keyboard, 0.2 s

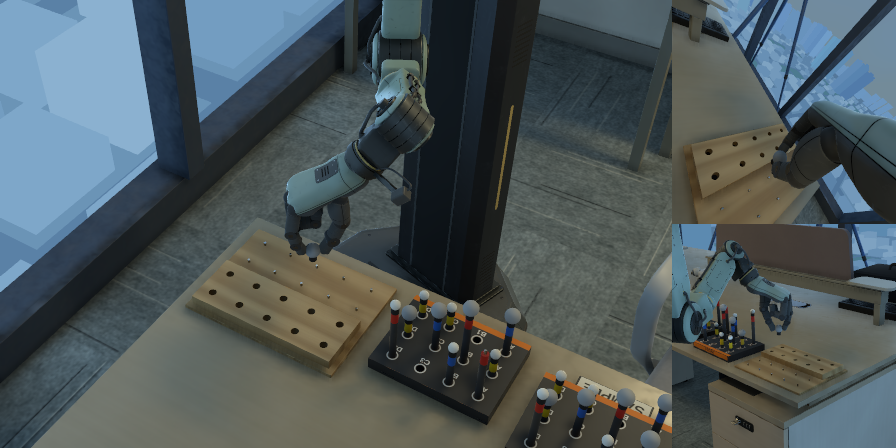R -35 1062 1086, -7 100 0, -99 -7 -9, 7, tips 19 37 148, 21 74 150, 9 53 78, -13 50 71. Camera 1204, 0 68 73, 100 0 0

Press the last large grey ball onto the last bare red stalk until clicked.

> d36 r17 s29 q3 x7 ring 0 0 -1
